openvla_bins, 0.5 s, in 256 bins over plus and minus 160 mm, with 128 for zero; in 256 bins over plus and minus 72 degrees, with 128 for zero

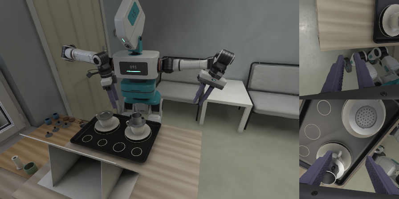R -199 16 884, 16 85 50, -10 -49 86, 78. L 264 13 824, -31 79 53, -93 -36 -2, 24. Base. Camera 1438, -3 -86 -50

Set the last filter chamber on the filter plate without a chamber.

49 135 168 129 142 141 156 128 128 128 128 128 128 48 128 128 128
